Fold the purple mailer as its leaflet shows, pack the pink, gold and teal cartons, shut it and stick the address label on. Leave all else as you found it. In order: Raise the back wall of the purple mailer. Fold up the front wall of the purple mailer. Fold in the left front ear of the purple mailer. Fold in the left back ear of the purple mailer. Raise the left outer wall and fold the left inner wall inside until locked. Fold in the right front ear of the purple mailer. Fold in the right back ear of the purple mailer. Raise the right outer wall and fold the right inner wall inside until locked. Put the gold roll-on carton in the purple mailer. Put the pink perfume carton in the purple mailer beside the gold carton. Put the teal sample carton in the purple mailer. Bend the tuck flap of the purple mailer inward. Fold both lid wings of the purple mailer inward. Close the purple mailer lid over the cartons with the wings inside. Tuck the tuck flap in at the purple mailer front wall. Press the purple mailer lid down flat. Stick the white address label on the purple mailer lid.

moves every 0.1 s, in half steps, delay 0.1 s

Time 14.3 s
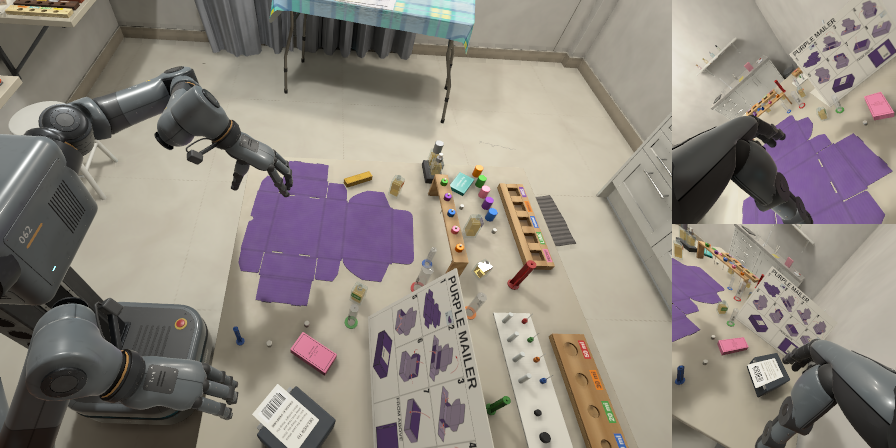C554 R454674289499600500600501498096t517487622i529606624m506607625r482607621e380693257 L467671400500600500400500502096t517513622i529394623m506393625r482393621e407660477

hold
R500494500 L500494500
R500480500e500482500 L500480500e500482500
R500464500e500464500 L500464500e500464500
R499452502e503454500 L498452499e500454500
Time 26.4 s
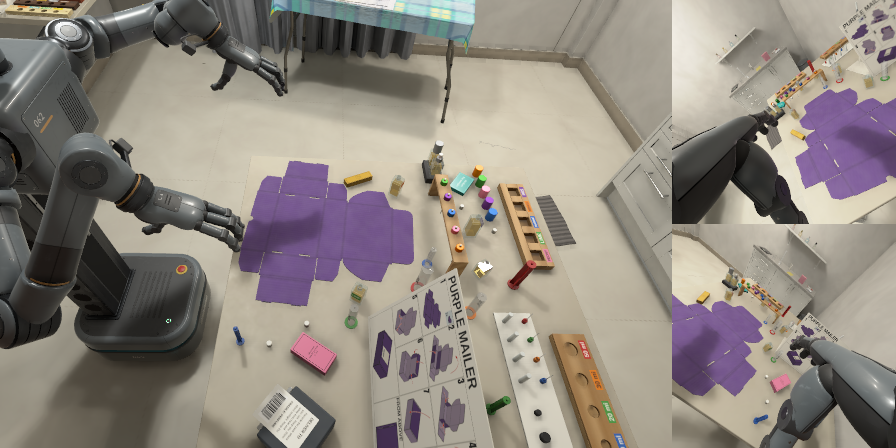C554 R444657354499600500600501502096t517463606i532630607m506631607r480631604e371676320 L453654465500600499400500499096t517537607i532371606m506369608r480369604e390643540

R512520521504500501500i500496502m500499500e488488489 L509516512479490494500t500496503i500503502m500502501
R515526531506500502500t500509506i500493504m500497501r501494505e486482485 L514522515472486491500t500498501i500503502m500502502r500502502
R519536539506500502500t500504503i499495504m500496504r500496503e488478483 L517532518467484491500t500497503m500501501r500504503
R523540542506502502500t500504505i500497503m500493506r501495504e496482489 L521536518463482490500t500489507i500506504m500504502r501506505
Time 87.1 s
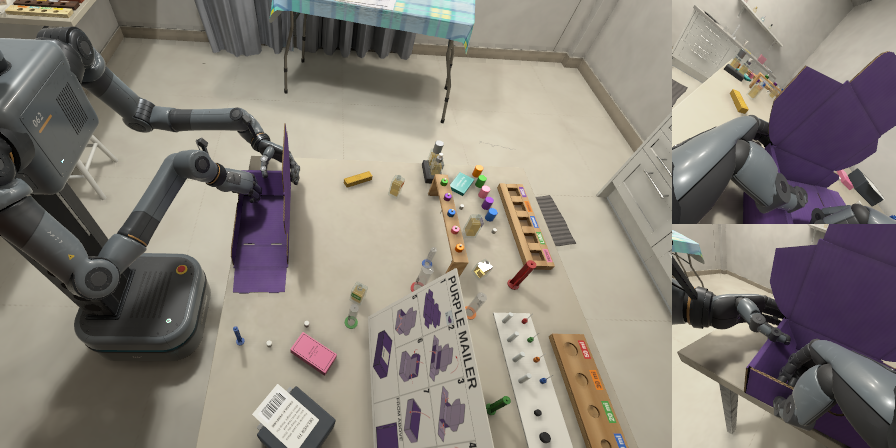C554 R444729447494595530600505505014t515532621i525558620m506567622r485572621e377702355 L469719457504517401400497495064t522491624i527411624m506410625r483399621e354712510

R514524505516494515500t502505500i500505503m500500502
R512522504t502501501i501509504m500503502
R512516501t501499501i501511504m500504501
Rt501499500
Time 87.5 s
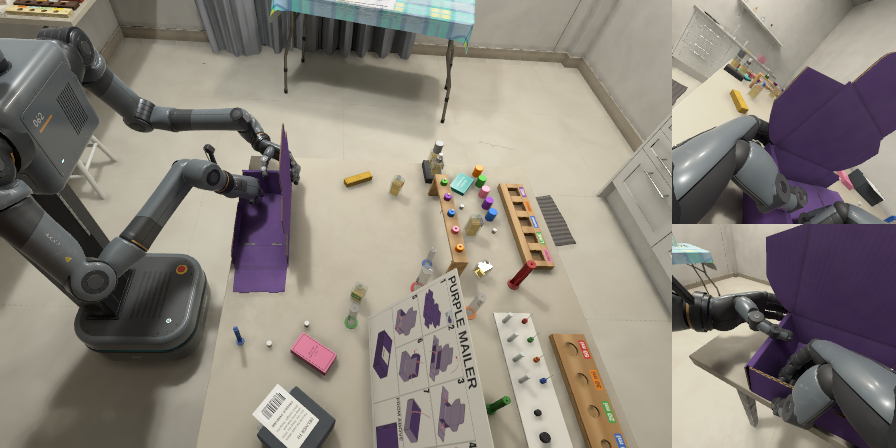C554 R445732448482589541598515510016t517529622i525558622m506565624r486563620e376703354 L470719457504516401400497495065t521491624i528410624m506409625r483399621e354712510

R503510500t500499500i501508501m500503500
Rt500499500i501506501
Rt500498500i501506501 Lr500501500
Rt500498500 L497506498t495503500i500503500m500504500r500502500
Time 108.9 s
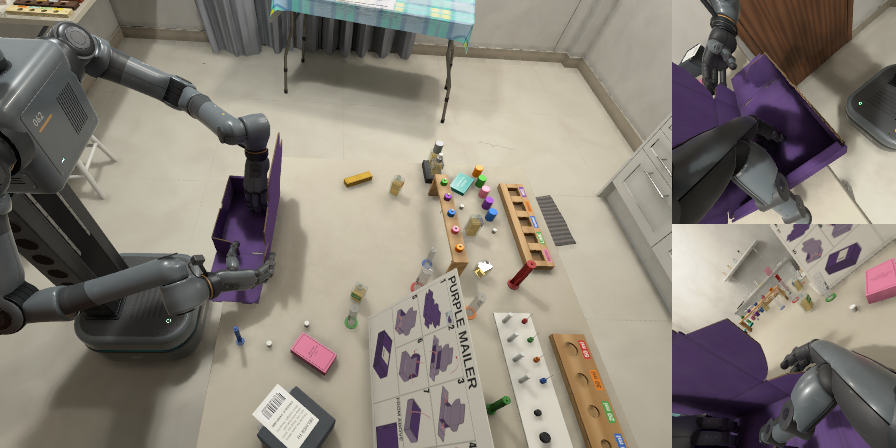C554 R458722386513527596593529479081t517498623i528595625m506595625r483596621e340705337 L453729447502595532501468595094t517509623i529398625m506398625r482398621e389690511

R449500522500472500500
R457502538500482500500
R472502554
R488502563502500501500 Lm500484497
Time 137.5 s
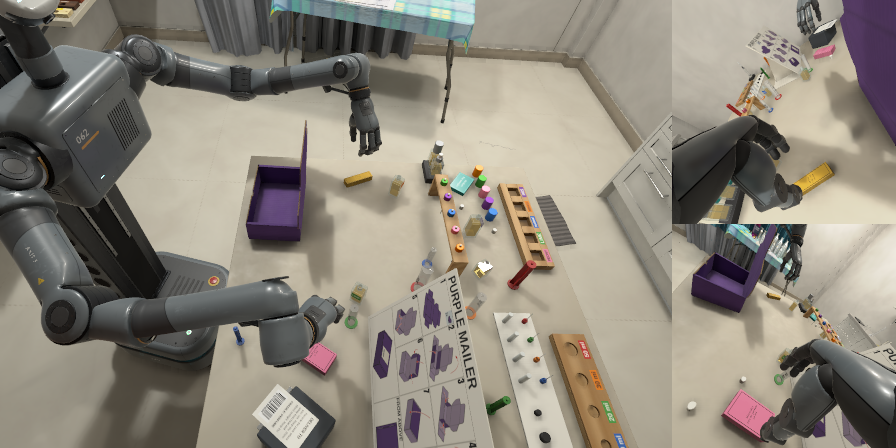C554 R500701325499600500554500584076t517500624i528592625m506593625r483593621e403663317 L532701472499600500457499590048t517486624i526421625m506421624r484420621e438677510

R495494506 L492494507
hold
R495492506
hold
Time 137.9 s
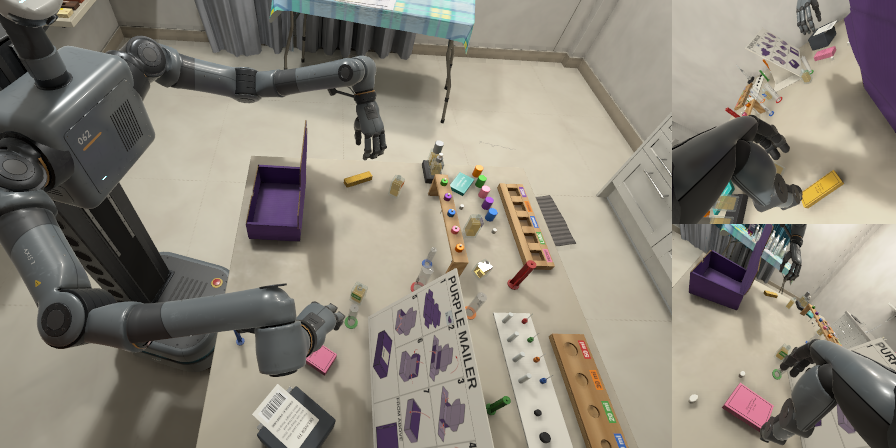C554 R500700324500600500555500584076t517500624i528592625m506593625r483593621e403663315 L533700470499600500458500591048t517486624i526421625m506421624r484420621e443677507

hold
hold
hold
hold
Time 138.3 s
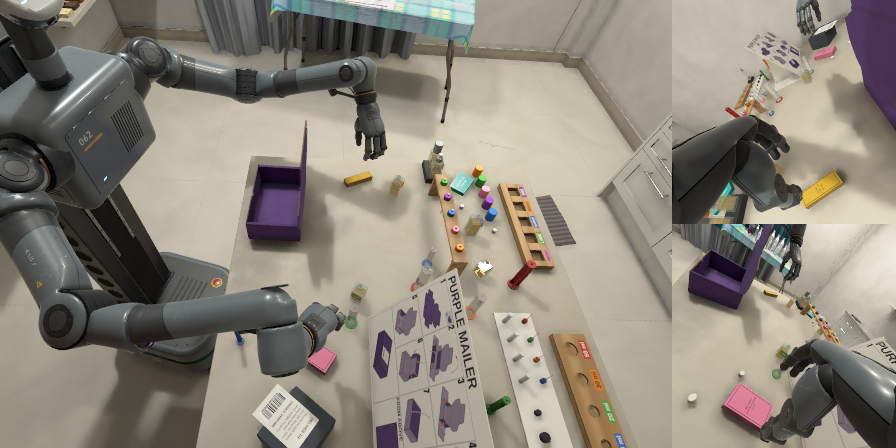C554 R500701323500600500555500584076t517500624i528592625m506593625r483593621e403663315 L534701470499600500458499591048t517486624i526421625m506421624r484420621e443677507

hold
L500502503
L500506507
L500506510498498499500
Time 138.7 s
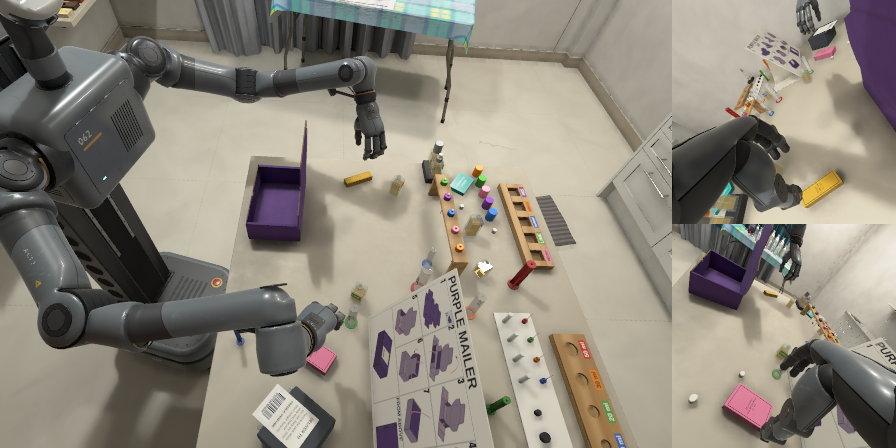C554 R500701323500600500555500584076t517500624i528592625m506593625r483593621e403663315 L534701470499600500458499591048t517486624i526421625m506421624r484420621e443677507

L500504510
hold
hold
L500500500
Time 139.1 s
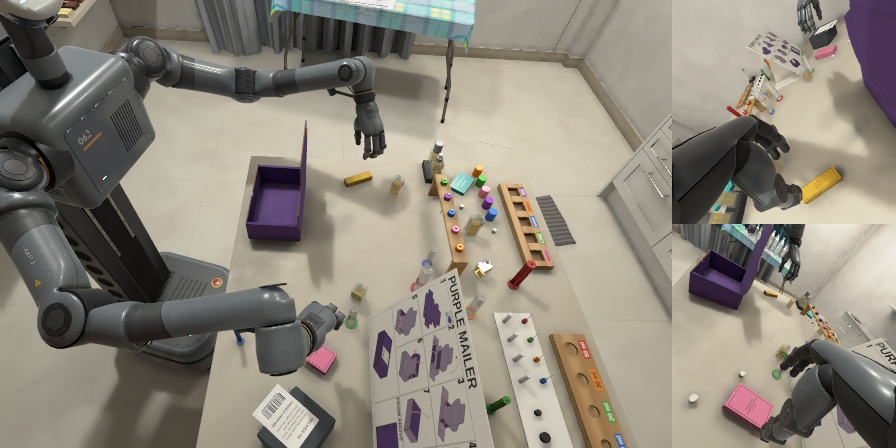C554 R500701324500600500555500584076t517500624i528592625m506593625r483593621e403663315 L534702472500600500458500591048t517486624i526421625m506421624r484420621e442678508

hold
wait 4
L499498502
hold
hold
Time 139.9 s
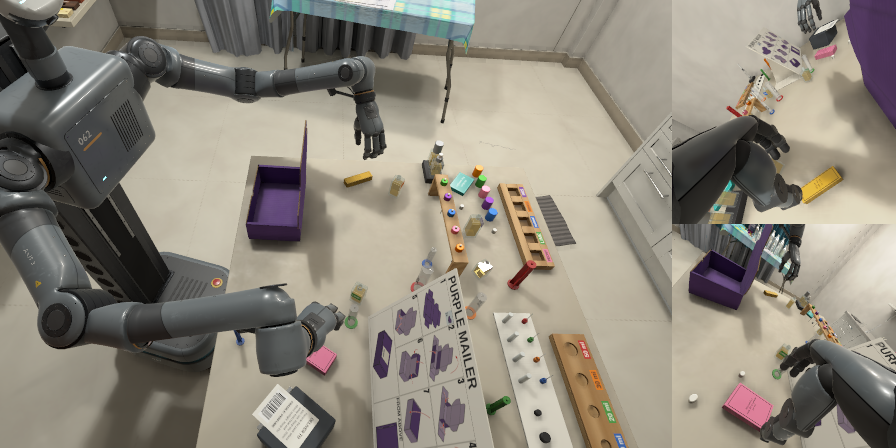C554 R500701324500600500555500584076t517500624i528592625m506593625r483593621e403663315 L534702472500600500458500591048t517486624i526421625m506421624r484420621e442678508

hold
L501514498
L500532497
L500554497
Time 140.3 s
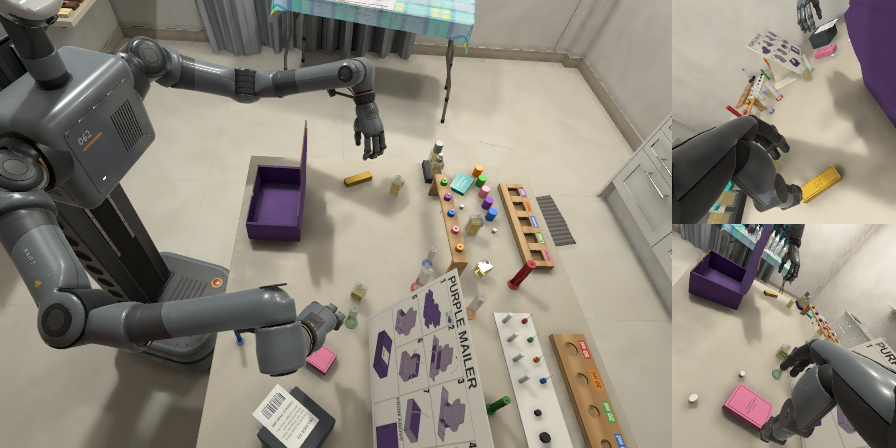C554 R500701324500600500555500584076t517500624i528592625m506593625r483593621e403663315 L534704472500600500458500591048t517486624i527421625m506421624r484420621e442678508

L500570497
L500578497
L500578497
L500570500
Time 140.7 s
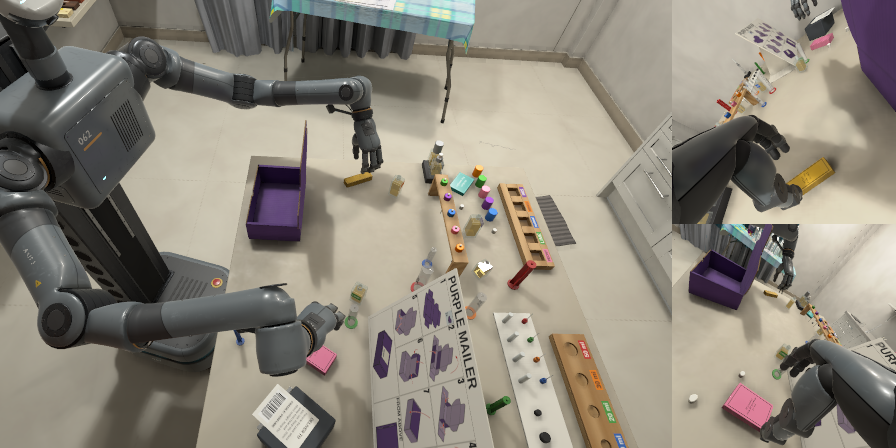C554 R500701324500600500555500584076t517500624i528592625m506593625r483593621e403663315 L534716471500600499458500591048t517486624i526421625m506421624r484420621e440682507

L500560500
L499548502
L498536499
L500524500
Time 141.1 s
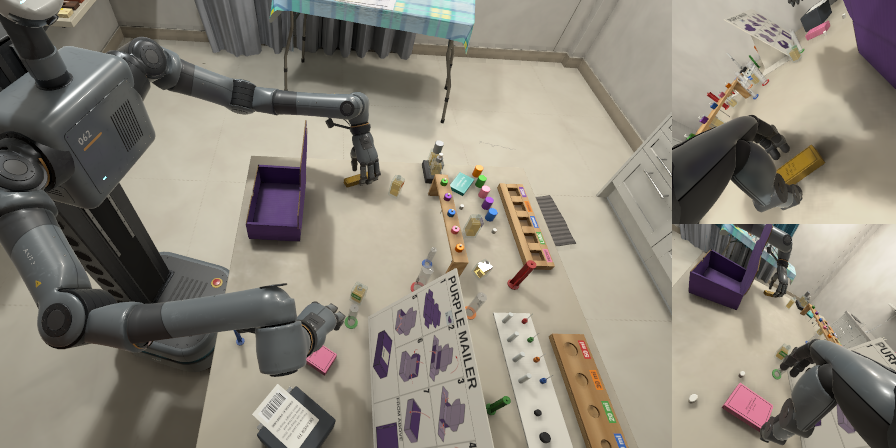C554 R500701324500600500555500584076t517500624i528592625m506593625r483593621e403663315 L534731471499600499458500591048t517486624i527421625m506421624r484420621e439685504

L500514500
hold
hold
Lt500497500i500503500m500503500r500503500
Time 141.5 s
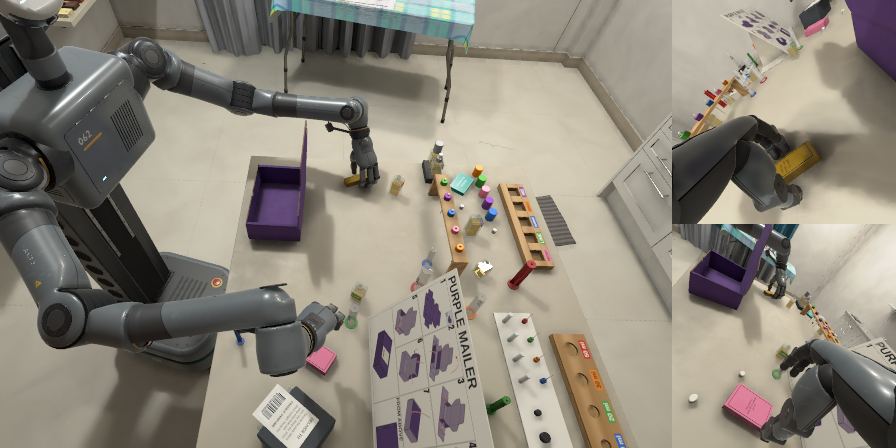C554 R500701324500600500555500584076t517500624i528592625m506593625r483593621e403663315 L534733471500600499457500591048t517486624i526421625m506421624r484420621e439686504

Lt500498500i500501500m500501500r500505500
Lt500494500i500503500m500501500
Lt500501500i500500501
Lt500497500i500502500m500501500
Lt500499500i500502500m500502500
Lt500497499m500501500r500504500
Lt500494499i500504499m500502500
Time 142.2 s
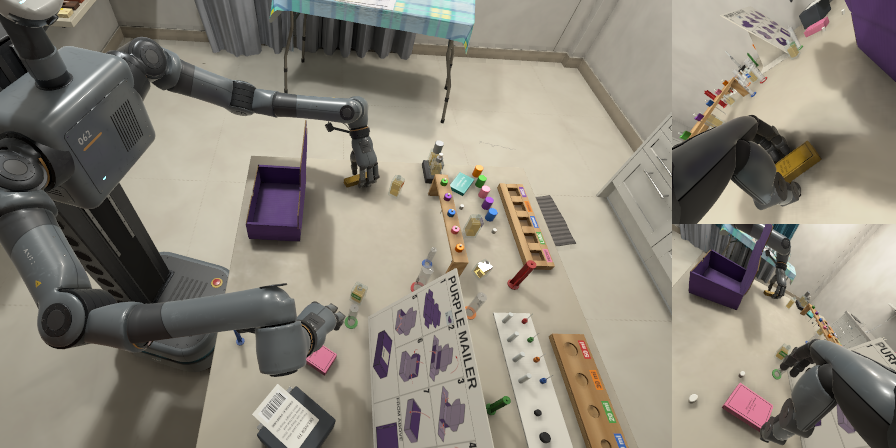C554 R500701324500600500555500584076t517500624i528592625m506593625r483593621e403663315 L534733471500600499457500591041t517481624i526424625m506423624r485425621e439686504

Lt500496500i500505500m500504500
Lm500505500
Lt500502500i500499500m500501500
Lt500497500i500501500m500501500
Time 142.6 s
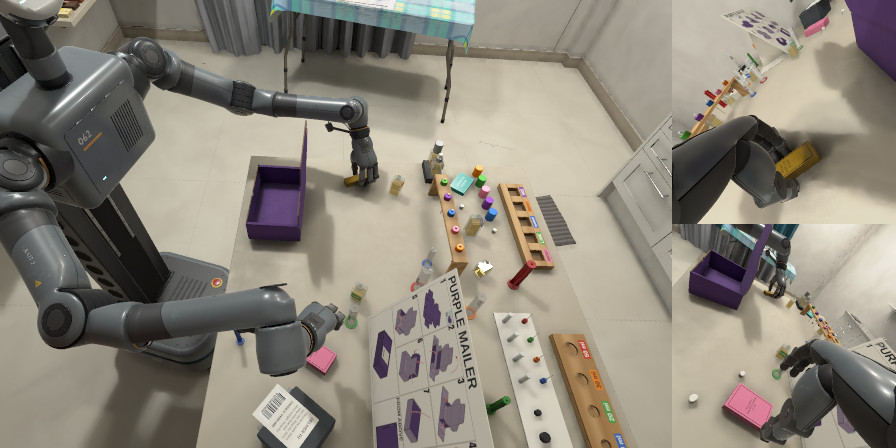C554 R500701324500600500555500584076t517500624i528592625m506593625r483593621e403663315 L534733471500600499457500590032t517477623i526429625m506427624r485429621e439686504

Lt500499500i500502500m500502500r500503500
Lt500497500i500504500m500505500r500504500
Lt500497500i500504500
Lt500501500i500500501m500499500
Lt500496500i500502500m500500499
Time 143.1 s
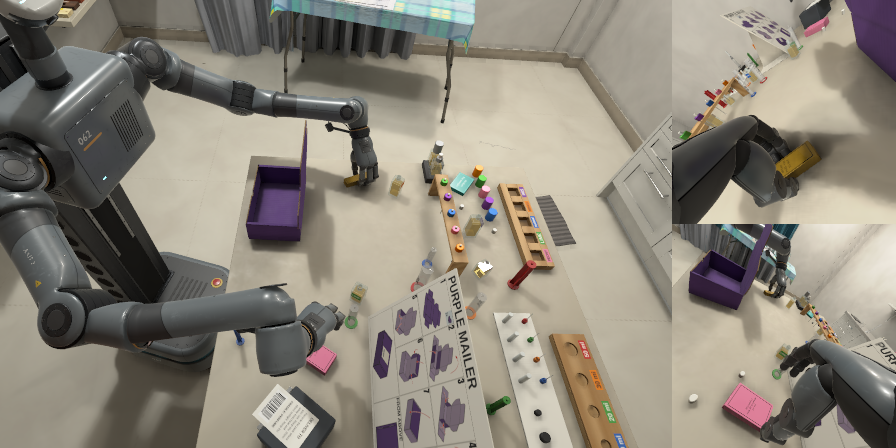C554 R500701324500600500555500584076t517500624i528592625m506593625r483593621e403663315 L534733471500600499457500590026t517475623i525432625m506431624r486432621e439686504

Lt500499500m500502500
Li500503499m500501500
Lt500496499i500504499m500502500r500505500
Lt500494499i500505499
Lt500493499m500502500
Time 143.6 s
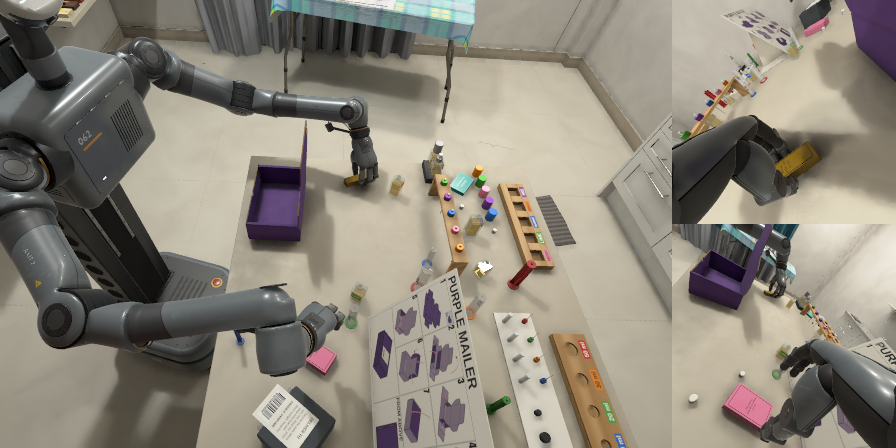C554 R500701324500600500555500584076t517500624i528592625m506593625r483593621e403663315 L534733471500600499457500591024t517473623i525433624m506432624r486434621e439686504

Lr500502499
Lt500493498i500505499r500502499
Lm500501500
hold
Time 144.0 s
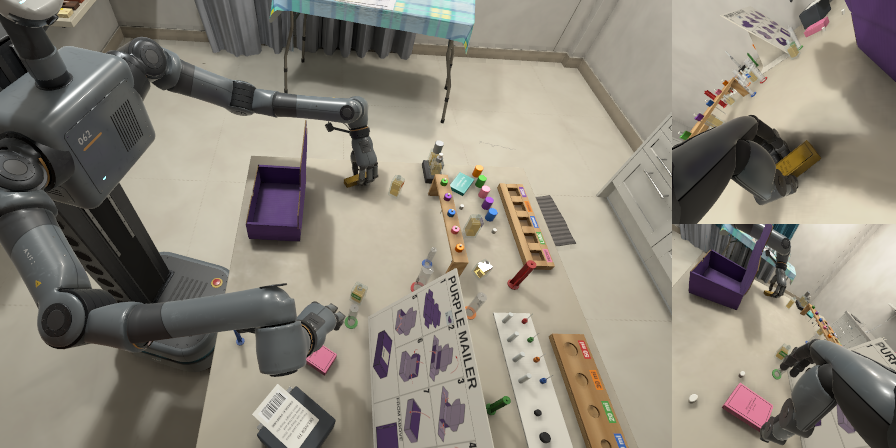C554 R500701324500600500555500584076t517500624i528592625m506593625r483593621e403663315 L534733471500600499457500591022t517473623i525434624m506433624r486435621e439686504

hold
L500492500
L500484500
L500466500
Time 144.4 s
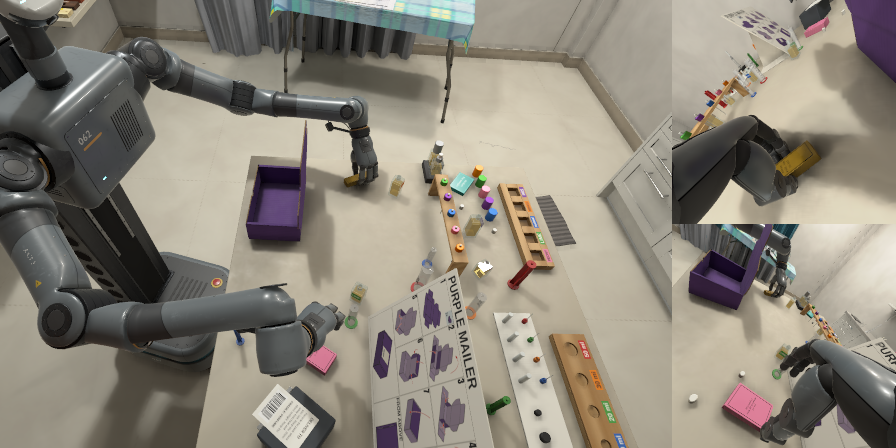C554 R500701324500600500555500584076t517500624i528592625m506593625r483593621e403663315 L534732471500600499457500590022t517473623i525434624m506434624r486435621e439686504

L500450500
R502502504 L500428500
R507504508500498500500 L500412500
R508504509 L500400500
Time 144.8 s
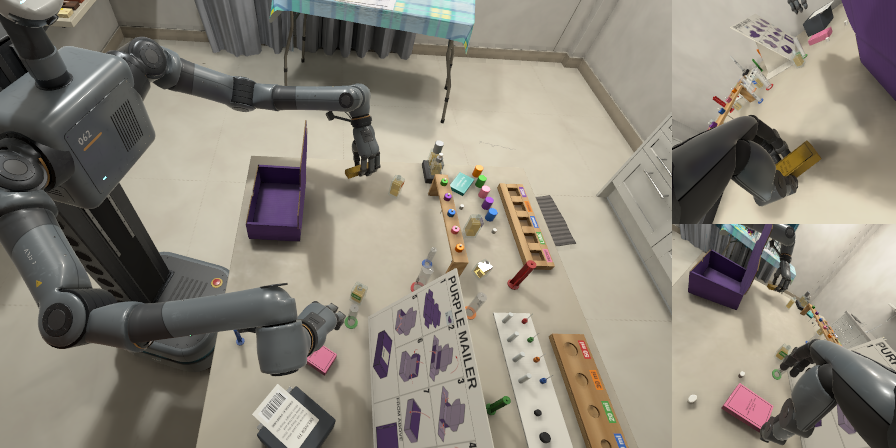C554 R500701324500600500555500584076t517500624i528592625m506593625r483593621e403663315 L534720471500600500458500591022t517473623i525434624m506434624r486435621e439684506

R507504508 L500396500
R504502505 L500394500
L500394500
L501392498500498500500
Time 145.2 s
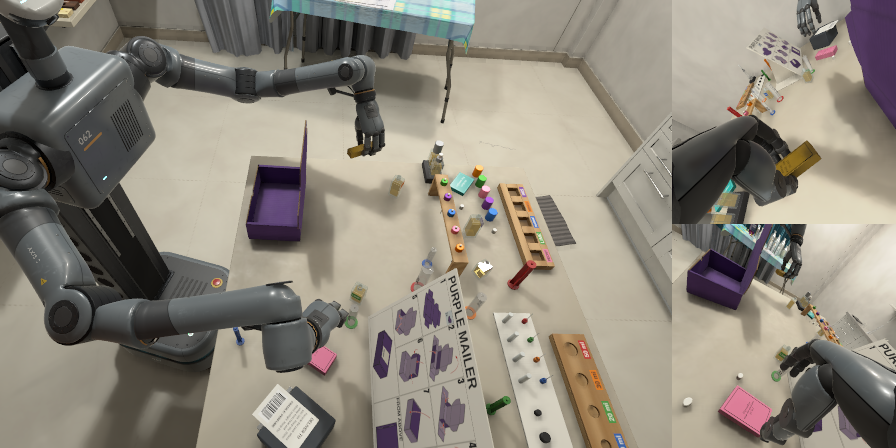C554 R502702325500600500554500584076t517500624i528592625m506593625r483593621e405663316 L534701471500600500458500591022t517473623i525434624m506434624r486435621e443677508

L501394498
L500394500
L500394500
L500394500
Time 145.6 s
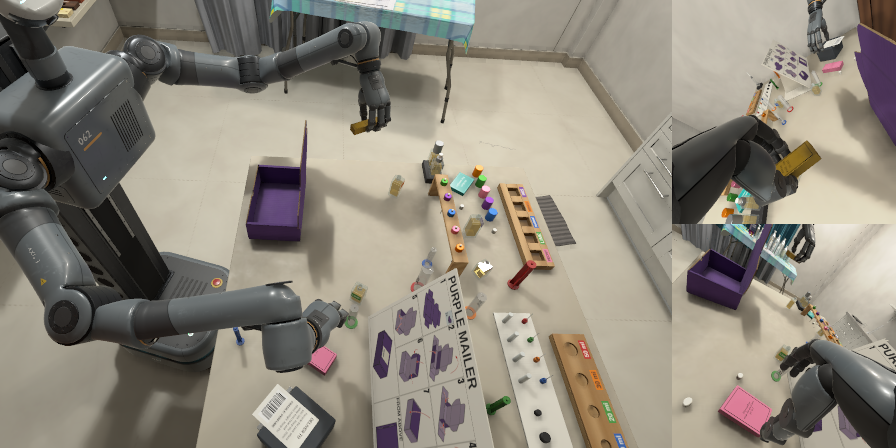C554 R502702325500600500554500584076t517500624i528592625m506593625r483593621e405663316 L534678471500600500457500590022t517473623i525434624m506434624r486435621e448668507

L500394500
L498398499
R500500500 L498408499
L500430500
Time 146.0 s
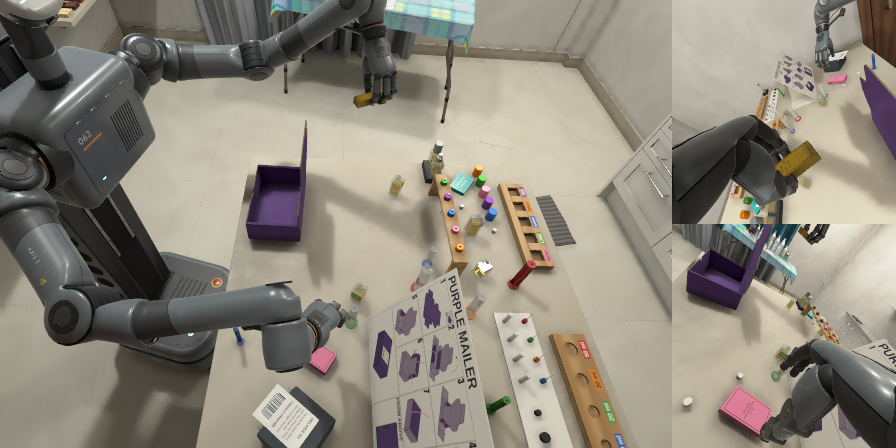C554 R502702325500600500554500584076t517500624i528592625m506593625r483593621e405663316 L534653471500600500457500590022t517473623i525434624m506434624r486435621e453655505

L500454500
L500478500
hold
hold
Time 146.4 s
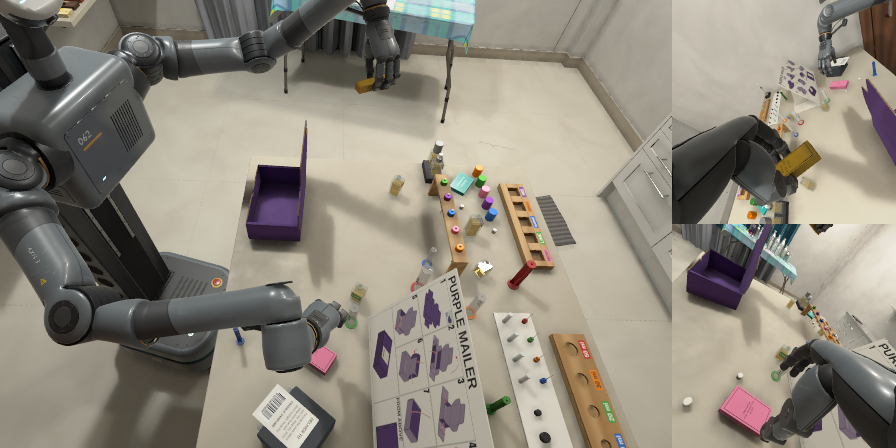C554 R502702325500600500554500584076t517500624i528592625m506593625r483593621e405663316 L534644471500600500457500590022t517473623i525434624m506434624r486435621e455647502

hold
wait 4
R500514500
R498532499
R498556499
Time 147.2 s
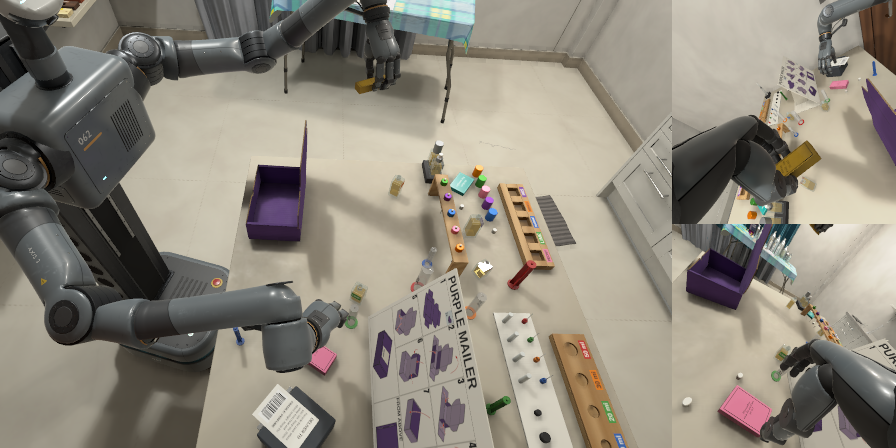C554 R502703325500600500554500584076t517500624i528592625m506593625r483593621e405663317 L534644471500600500457500590022t517473623i525434624m506434624r486435621e455648502

R498572499
R498580499
R500580500
R500574500
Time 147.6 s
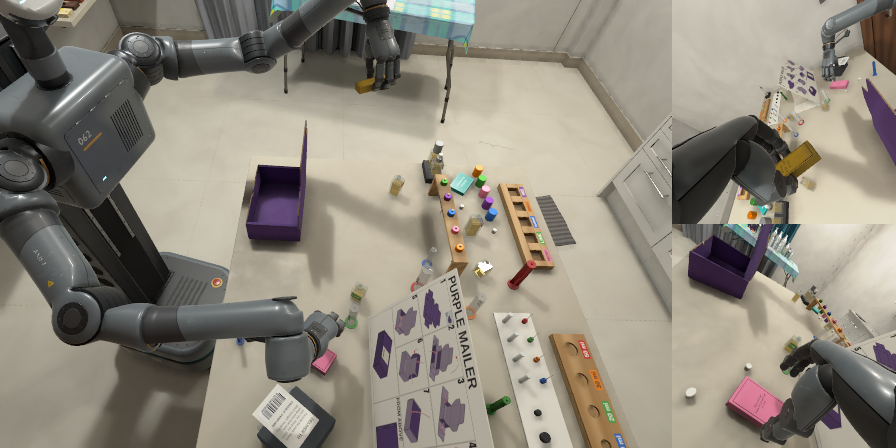C554 R501717325499600500554500584076t517500624i528592625m506593625r483593621e405668319 L534644471500600500457500590022t517473623i525434624m506434624r486435621e455648502

R500564500
R500550500
R500538500
R500526500
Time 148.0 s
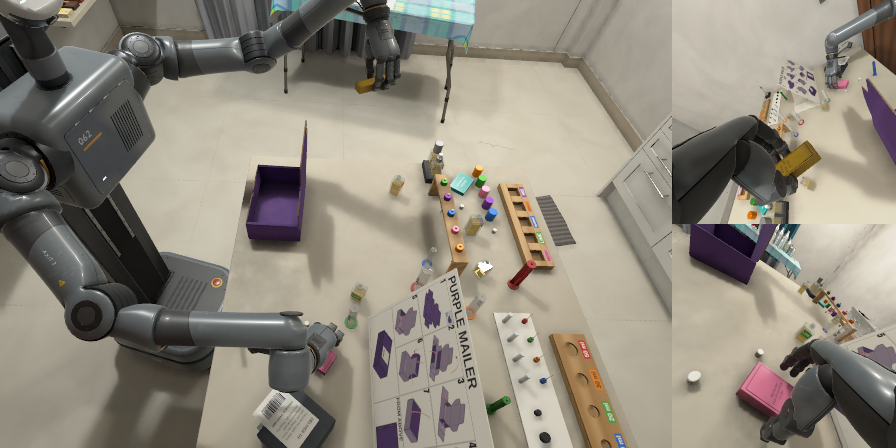C554 R502731325500600500554500584076t517500624i528592625m506593625r483593621e406673323 L534644471500600500457500590022t517473623i525434624m506434624r486435621e455648502

R498514499
R500506500
hold
hold
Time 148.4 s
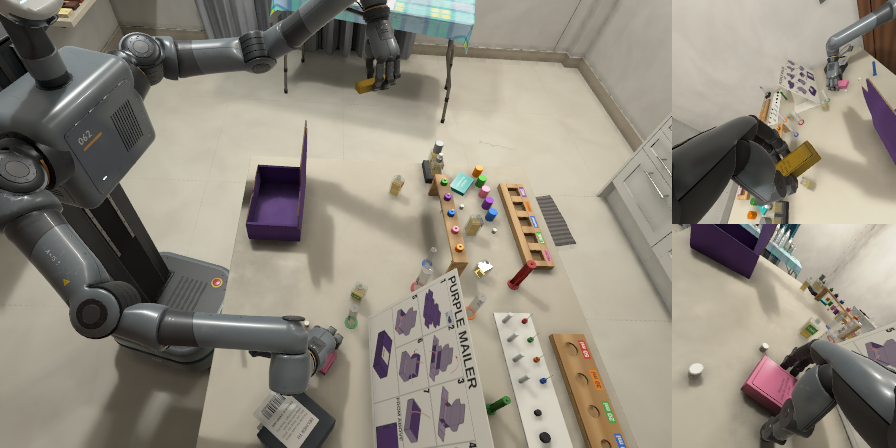C554 R501735325500600500554500584076t517500624i528592625m506593625r483593621e407674324 L534644471500600500457500590022t517473623i525434624m506434624r486435621e455648502

Rt500501500i500499500m500497500r500498500
Rt500503500i500497500m500496500r500496500
hold
Rt500503500i500497500
Rt500501500i500501500
Rt500505500i500498500m500498500
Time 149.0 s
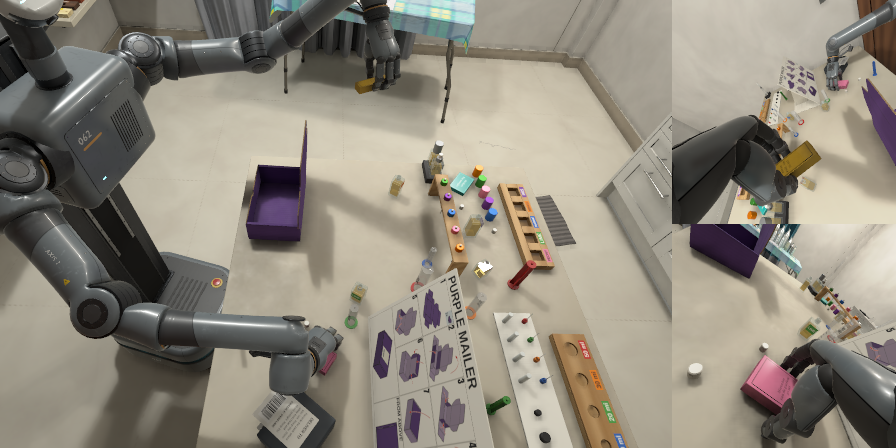C554 R502735325500600500554500584069t517504624i527590625m506589625r484589621e407674324 L534644471500600500457500590022t517473623i525434624m506434624r486435621e455648502

Rt500499500i500501500m500500499
Rt500503500i500498500m500499500
Rt500500499i500500499m500498500r500498500
Rt500503499i500497499m500496500r500496500
Rt500503500i500496500
Rt500504500i500497500
Ri500497500m500498500r500498500
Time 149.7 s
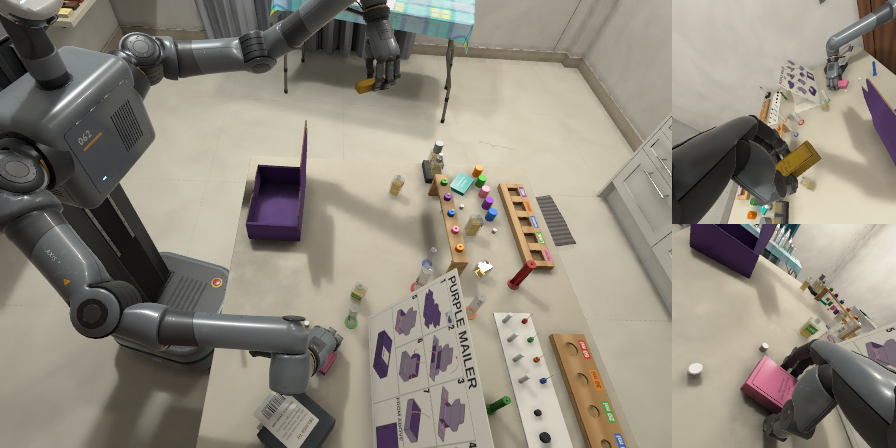C554 R502735325500600500554500584064t517507623i527587624m506586624r484587621e407674324 L534644471500600500457500590022t517473623i525434624m506434624r486435621e455648502

Rt500501500i500499500m500499500r500495500
Rt500505500i500497500m500498500
Rt500502500m500498500r500498500
Rt500502500i500498500m500499500r500499500
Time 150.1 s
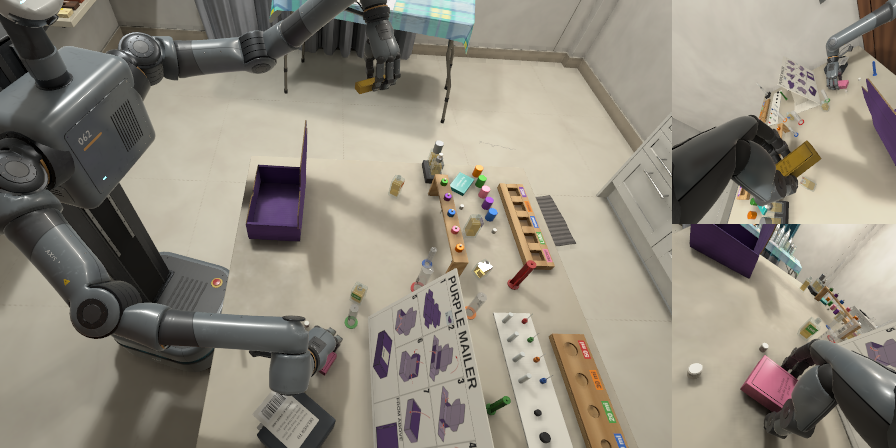C554 R502735325500600500554500584057t517510623i527584625m506584624r484582621e407674324 L534644471500600500457500590022t517473623i525434624m506434624r486435621e455648502

Rt500506500i500496500m500498500
Rm500498500r500495500
Rt500504500i500495500m500495500
Rt500498500i500500501m500495500r500499500
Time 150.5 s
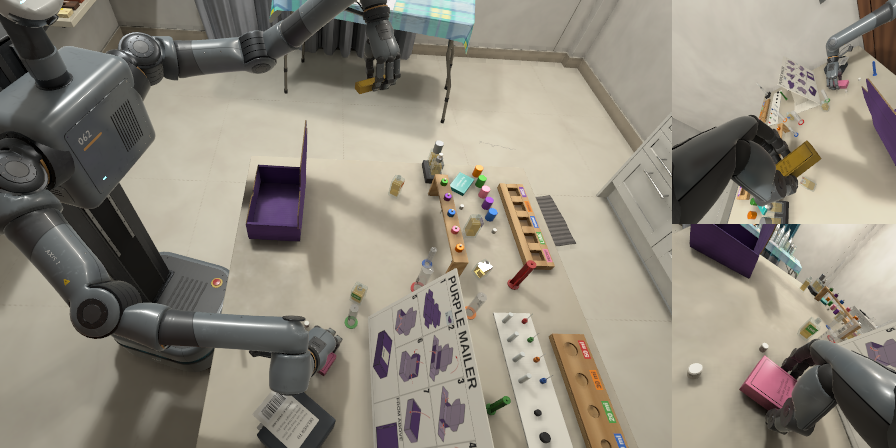C554 R502735325500600500554500584050t517515624i527581625m506582624r484581621e407674324 L534644471500600500457500590022t517473623i525434624m506434624r486435621e455648502

Rt500501500m500501500r500499500
Rt500506500i500498500m500501500
Rt500510499i500495499r500498499
Rm500498500
Ri500495499m500497500
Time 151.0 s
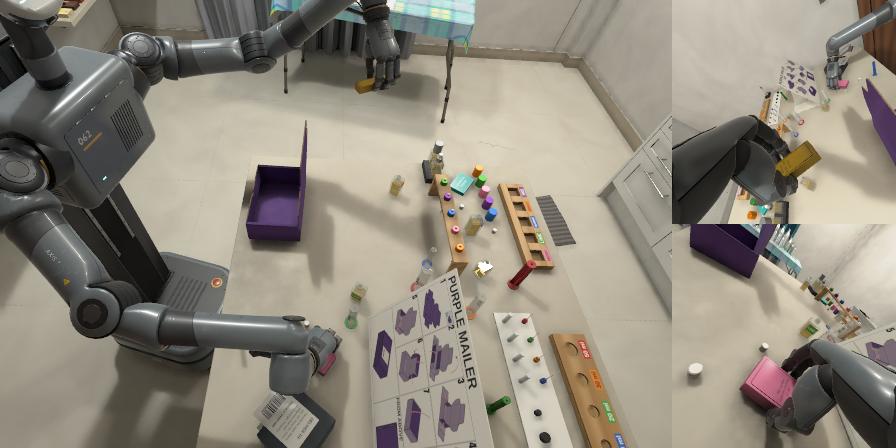C554 R502735325500600500554500584049t517515624i527580625m506581625r485579621e407674324 L534644471500600500457500590022t517473623i525434624m506434624r486435621e455648502

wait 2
R500492500
R500482500
R498466499
R497452500 Lt501494499i500504499m500502499
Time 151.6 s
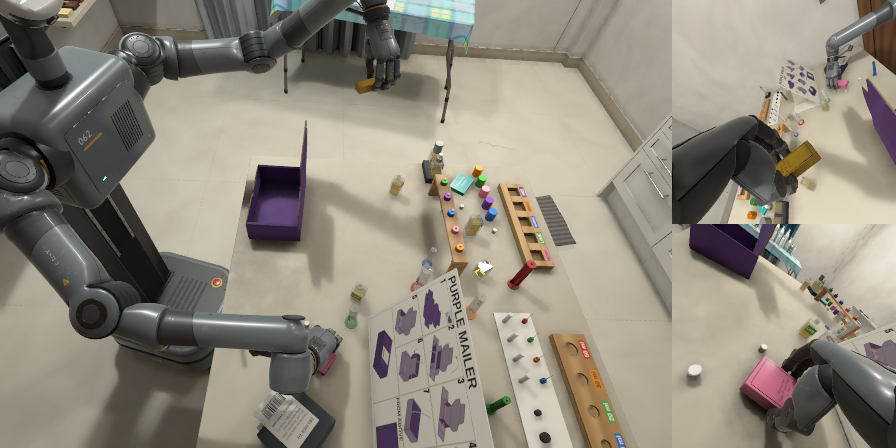C554 R502734325500600500554500584048t517515624i527580625m506580625r485579621e407673323 L534644471500600500457500590022t517473623i525434624m506434624r486435621e455648502

R497430500e490478477
R499414502e492470477 L498498499
R500402500e496466479
R500398500e500466483
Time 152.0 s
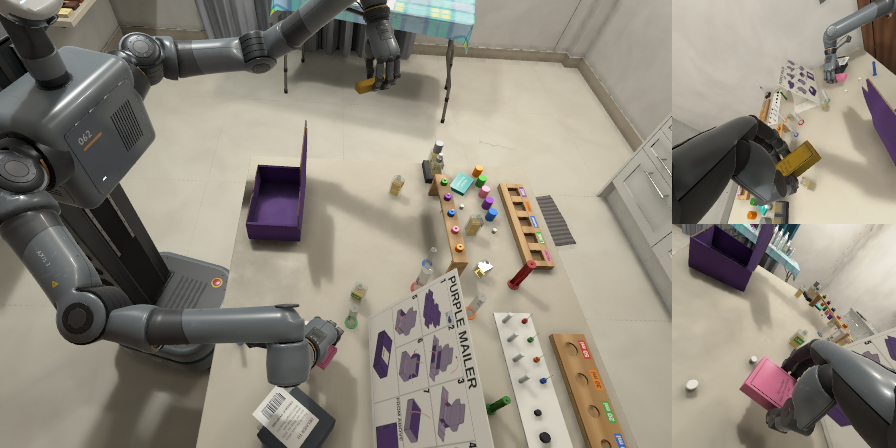C554 R501720325500600500554500584048t517515624i527580625m506580625r485579621e405669319 L534644471500600500457500590022t518473623i525434624m506434624r486436621e455647502

R498396499e501464486
R499396502e506460489
R499396502
R499398502
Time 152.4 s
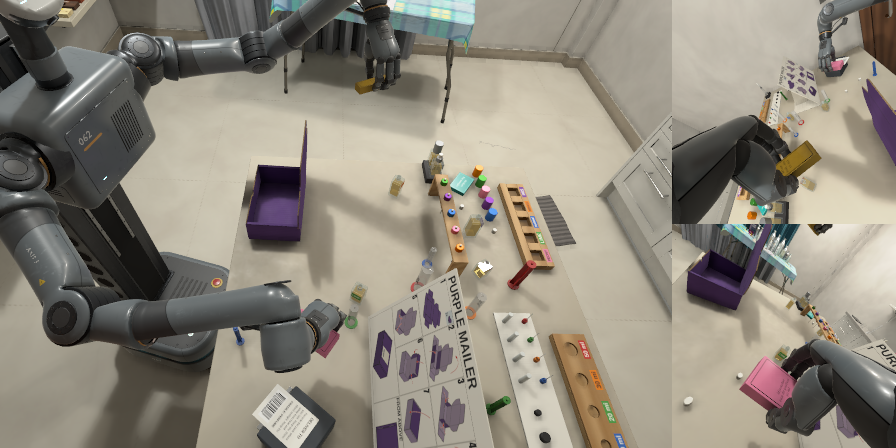C554 R502698325500600500554500584048t517515624i527580625m506580625r485579621e405661316 L534644471500600500457500590022t518473623i525434624m506434624r486436621e455647502

R498400499
R498410499
R498430499
R500454500
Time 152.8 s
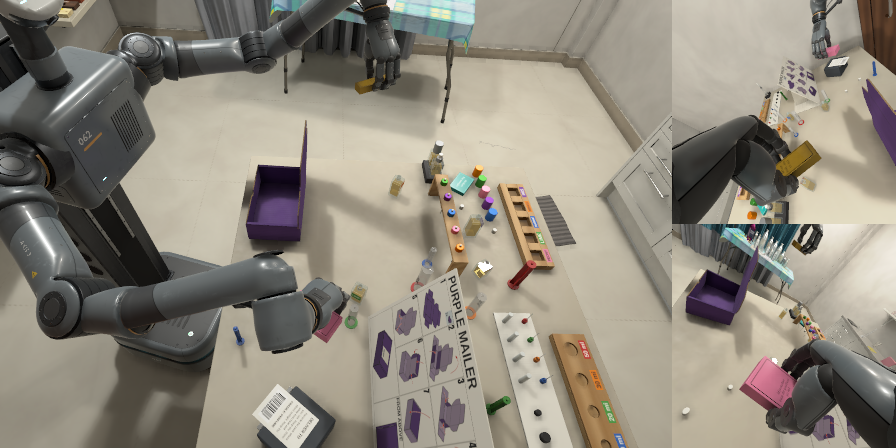C554 R502677325500600500554500584048t517515624i527580625m506580625r485579621e408653316 L534644471500600500457500590022t518473623i525434624m506434624r486436621e455648502

R500478500
hold
hold
L483504500500502500500e490506523
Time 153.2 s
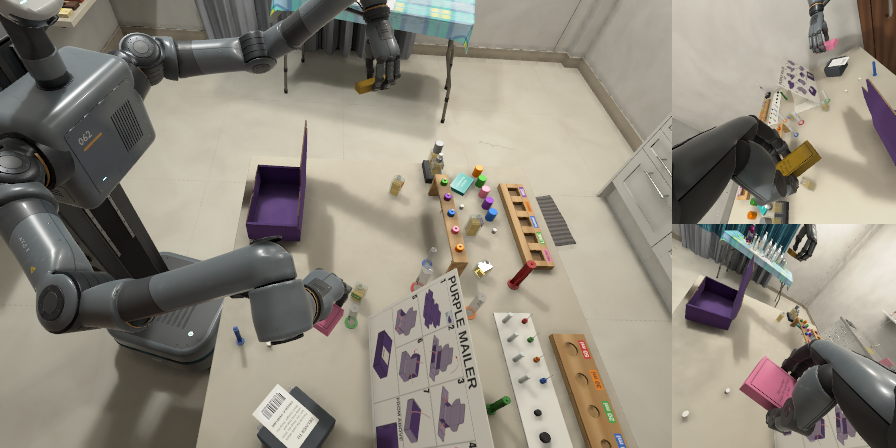C554 R502671325500600500554500584048t517515624i527580625m506580625r485579621e409650316 L534644471500600500457500590022t518473623i525434624m506434624r486436621e455648502

L462510501e476518549
L435518504501504498500e458530573
L412524504501506498500e447542578
L396528502503508500500t499493499m500501500e434532585
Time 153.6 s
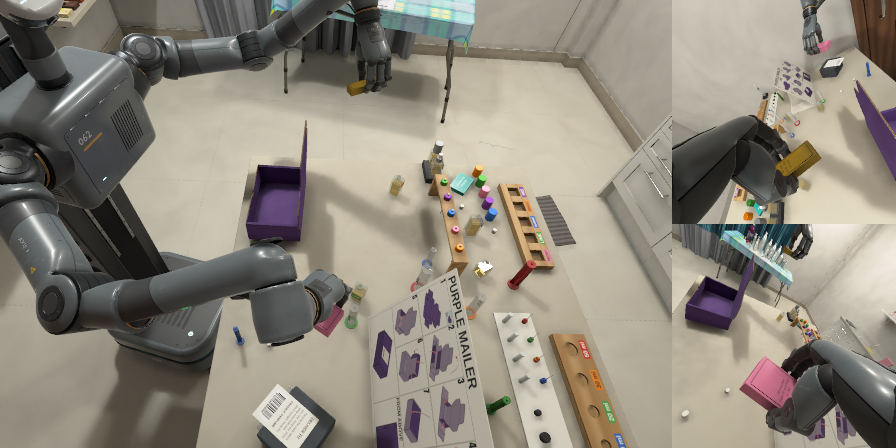C554 R502671325500600500554500584048t517515624i527580625m506580625r485579621e409650316 L527646471501600501459500591022t518473623i525434624m506434624r486436621e450651511

L388532499503510500500e430532577
L388536496502510501500e431536563
L389538495502510501500e433542550
L390540493502512501500
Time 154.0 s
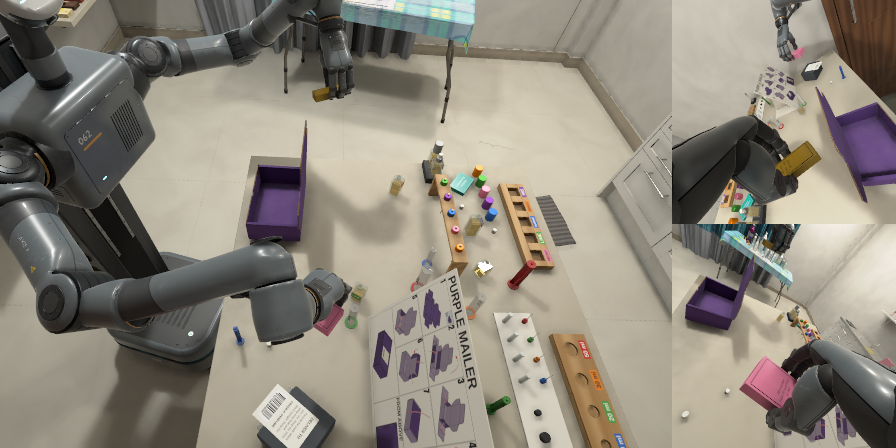C554 R502671325500600500554500584048t517515624i527580625m506580625r485579621e409650316 L504654471502600503464498593022t517473624i525434624m506434624r486436621e436659528

L393544490502512501500
L395548487502514501500
L399552482500516503500
L405558477500516503500
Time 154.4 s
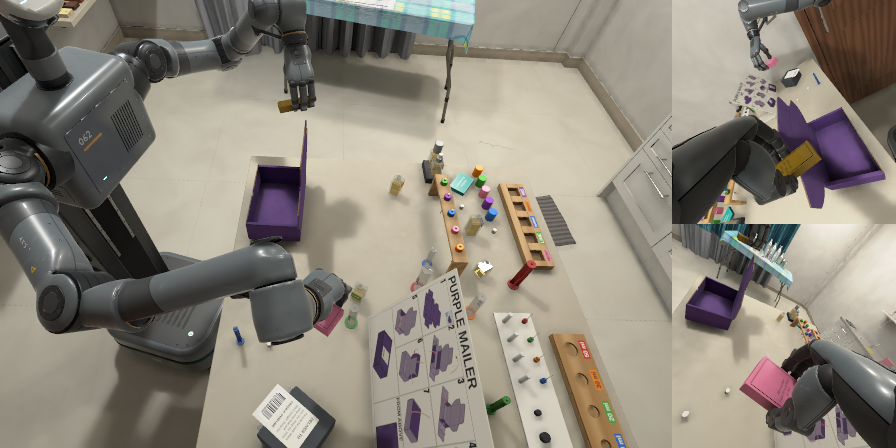C554 R502671325500600500554500584048t517515624i527580625m506580625r485579621e409650316 L481663469503600504473497596022t517473624i525434624m506434624r486436621e422669535

L415566470499518502500
L434574458498520503500
L455578449498522503500
L486582442496522505500
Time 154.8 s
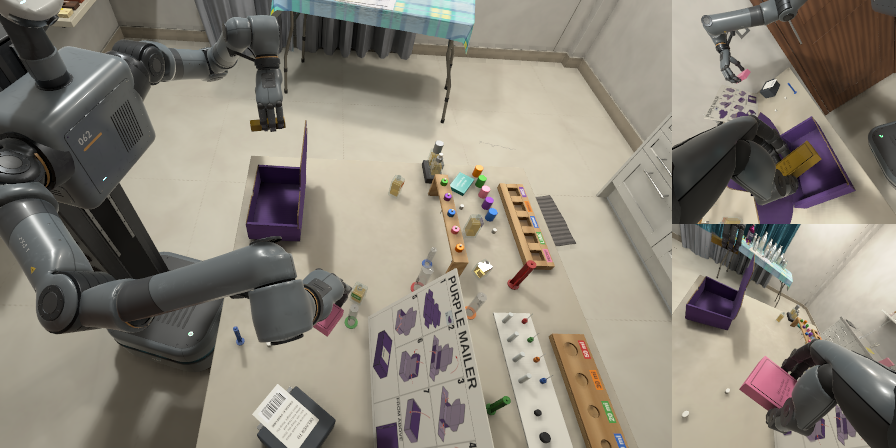C554 R502671325500600500554500584048t517515624i527580625m506580625r485579621e409650316 L464675464503600503484497599022t517473624i525434624m506434624r486436621e410680536

L510586443496520505500
L528592456498516503500
Rt501508499m500498499r500499500 L537594470497510500500
L534594485
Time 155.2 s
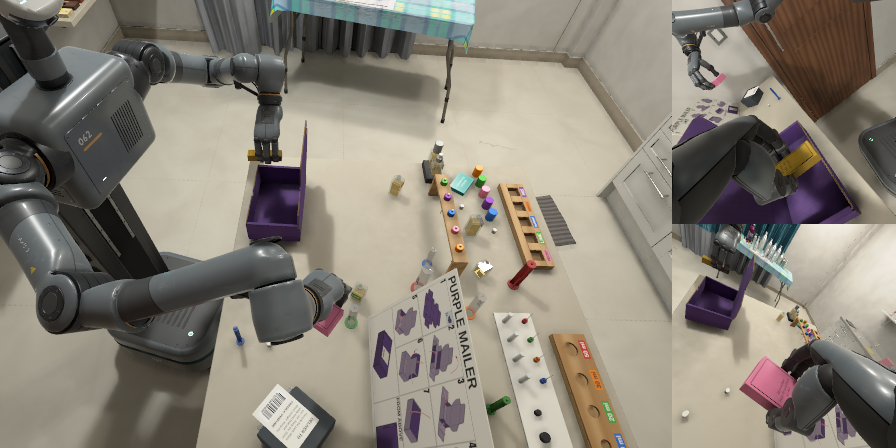C554 R502671325500600500554500584048t517515624i527580625m506580625r485579621e409650316 L463696451500600501501499600022t517473624i525434624m506434624r486436621e410684533

L525592496
L513586502
L505580504e476522489
L502572501
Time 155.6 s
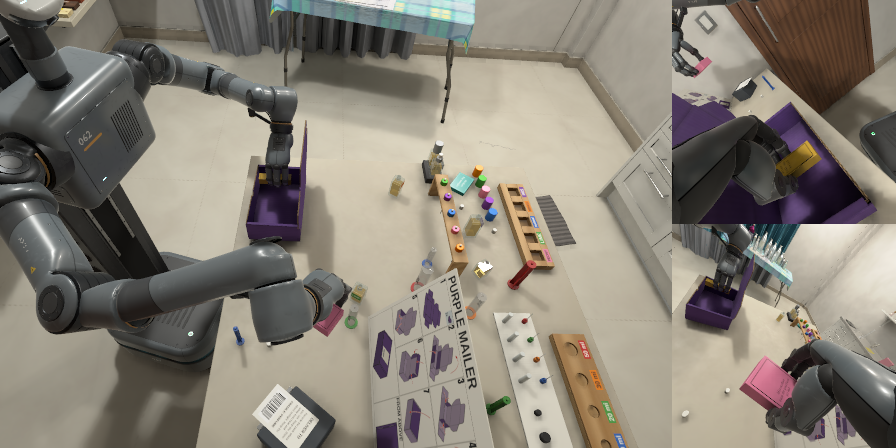C554 R502671325500600500554500584048t517515623i527580625m506580624r485579621e409650316 L468716449499600500502500600022t517473624i525434624m506434624r486436621e408689530

L500564500
L499550502t501493498
L499538502
L499524502
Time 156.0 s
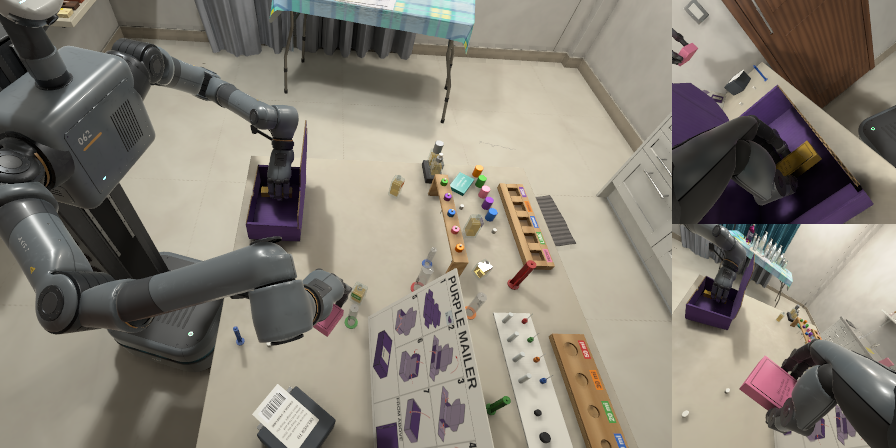C554 R502671325500600500554500584048t517515623i527580625m506580624r485579621e409650316 L469730449500600500502500600022t517473624i525434624m506434624r486436621e404692529

L500514500
hold
L500504500t500495499i500503500r500501500
Lt500498500i500501500m500501500
